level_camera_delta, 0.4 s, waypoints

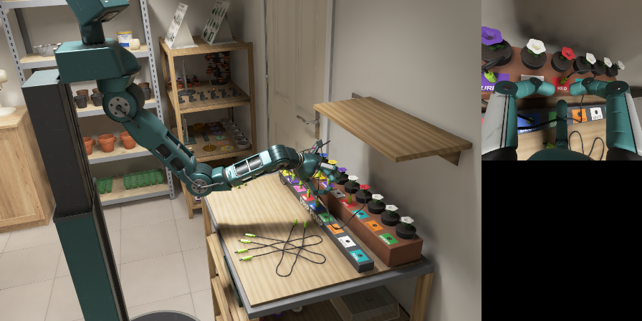R 288 661 1172, 81 57 -12, -13 -2 -99, 26, tips 0 -21 136, 18 11 137, -18 11 136. Base. Camera 808, -2 43 90, 100 5 0

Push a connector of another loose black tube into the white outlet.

R404466508500500500501t500500500i500500500m501500500
